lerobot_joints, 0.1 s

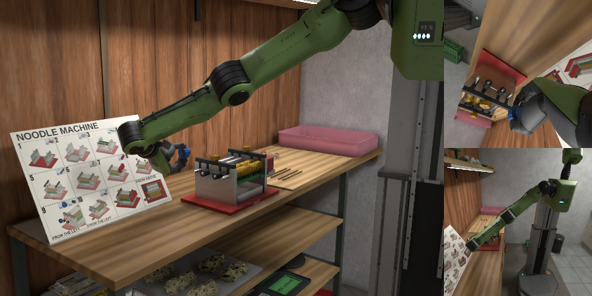R joints 24 51 18 -99 -40, 107 -654 172, -99 0 11, -11 -21 -97, 28, tips 15 25 124, 24 68 125, 6 69 125, -10 43 56. Torso joints 834. Base. Camera 1084 138 469, -81 -54 -22, -55 83 0
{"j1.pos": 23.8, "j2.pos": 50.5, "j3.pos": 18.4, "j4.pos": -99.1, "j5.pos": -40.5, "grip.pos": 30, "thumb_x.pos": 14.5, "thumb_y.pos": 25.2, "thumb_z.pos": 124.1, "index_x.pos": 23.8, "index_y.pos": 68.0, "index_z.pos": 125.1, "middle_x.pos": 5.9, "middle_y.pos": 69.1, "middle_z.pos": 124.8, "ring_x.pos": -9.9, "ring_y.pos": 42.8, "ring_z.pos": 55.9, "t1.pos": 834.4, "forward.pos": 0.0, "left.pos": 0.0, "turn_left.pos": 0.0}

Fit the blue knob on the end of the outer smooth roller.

{"j1.pos": 19.3, "j2.pos": 47.6, "j3.pos": 20.2, "j4.pos": -93.2, "j5.pos": -32.7, "grip.pos": 14, "thumb_x.pos": 16.5, "thumb_y.pos": 44.2, "thumb_z.pos": 119.1, "index_x.pos": 22.7, "index_y.pos": 59.6, "index_z.pos": 123.0, "middle_x.pos": 5.9, "middle_y.pos": 59.1, "middle_z.pos": 121.8, "ring_x.pos": -9.9, "ring_y.pos": 42.0, "ring_z.pos": 56.6, "t1.pos": 834.4, "forward.pos": 0.0, "left.pos": 0.0, "turn_left.pos": 0.0}
